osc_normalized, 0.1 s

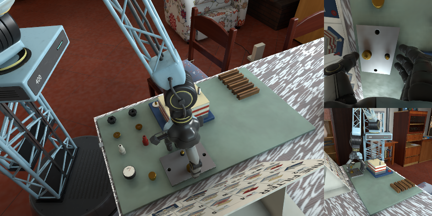R 637 -215 50, 4 -10 -99, -40 91 -10, 107, tips 0 -66 176, 30 64 178, 0 64 178, -30 64 178. Base. Camera 630 -607 709, -9 68 -73, 100 3 -9

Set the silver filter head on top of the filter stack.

[0.001, 0.000, -0.011, 0.000, 0.000, 0.000, -0.41, 0.000, 0.000, 0.000, 0.000, 0.000, 0.000, 0.000, 0.000, 0.000, 0.000, 0.000, 0.000, 0.000, 0.000, 0.000]
